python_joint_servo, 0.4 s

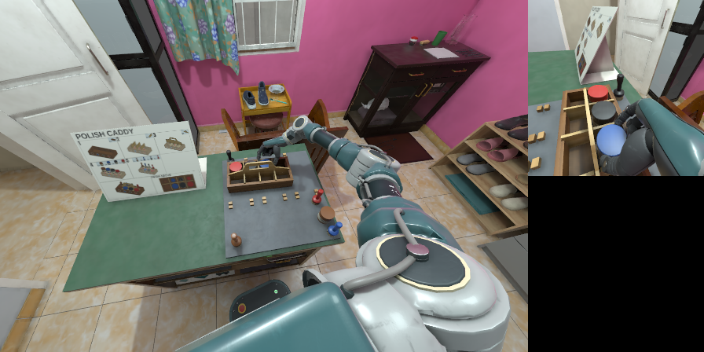R joints 50 44 -59 53 117 -65 -43, 584 -229 84, -33 42 -85, 77 63 2, 34, tips 16 14 124, 15 82 125, 6 45 63, -10 43 55, -22 42 51. Torso joints 841. Base. Head -22 55. Camera 121 -32 701, 53 -21 -82, -38 -93 0
arm.servo_j([0.876, 0.761, -1.021, 0.917, 2.043, -1.134, -0.749])
arm.gripper.move(0.034)
arm.move_thumb(0.016, 0.014, 0.124)
arm.move_index(0.015, 0.082, 0.125)
arm.move_middle(0.006, 0.045, 0.063)
arm.move_ring(-0.010, 0.043, 0.055)
arm.move_little(-0.022, 0.042, 0.051)
torso.move(0.841)
base.move(0.000, 0.000, 0.000)
head.move(-0.385, 0.960)

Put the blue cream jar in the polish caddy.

arm.servo_j([0.898, 0.762, -1.015, 0.897, 2.041, -1.161, -0.749])
arm.gripper.move(0.039)
arm.move_thumb(0.015, 0.010, 0.124)
arm.move_index(0.015, 0.083, 0.125)
head.move(-0.383, 0.960)
